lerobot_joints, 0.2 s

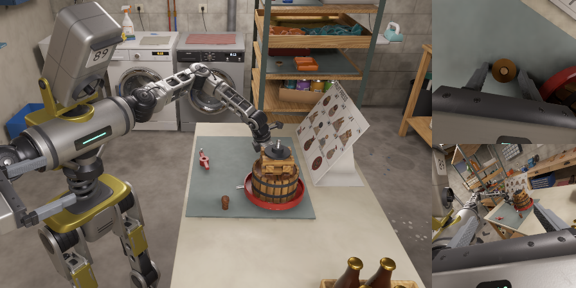R joints 32 45 21 118 -47 85 -8, 320 -214 413, 8 99 -7, 96 -9 -25, 110. L joints 60 97 -85 93 -106 54 59, 337 613 26, 19 27 -94, 81 -59 0, 59. Torso joints 480. Base. Camera 915 -430 836, -54 65 -53, 77 64 0
{"right_j1.pos": 32.1, "right_j2.pos": 45.2, "right_j3.pos": 20.9, "right_j4.pos": 118.2, "right_j5.pos": -47.3, "right_j6.pos": 85.3, "right_j7.pos": -8.4, "right_grip.pos": 100, "left_j1.pos": 59.9, "left_j2.pos": 96.8, "left_j3.pos": -84.8, "left_j4.pos": 93.3, "left_j5.pos": -105.9, "left_j6.pos": 54.0, "left_j7.pos": 59.1, "left_grip.pos": 53, "t1.pos": 480.2, "forward.pos": 0.0, "left.pos": 0.0, "turn_left.pos": 0.0}

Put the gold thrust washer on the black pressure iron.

{"right_j1.pos": 32.1, "right_j2.pos": 45.2, "right_j3.pos": 20.9, "right_j4.pos": 118.2, "right_j5.pos": -47.3, "right_j6.pos": 85.3, "right_j7.pos": -8.4, "right_grip.pos": 100, "left_j1.pos": 59.8, "left_j2.pos": 96.8, "left_j3.pos": -84.7, "left_j4.pos": 93.3, "left_j5.pos": -105.9, "left_j6.pos": 54.0, "left_j7.pos": 59.1, "left_grip.pos": 17, "t1.pos": 480.2, "forward.pos": -0.3, "left.pos": 0.0, "turn_left.pos": 0.0}
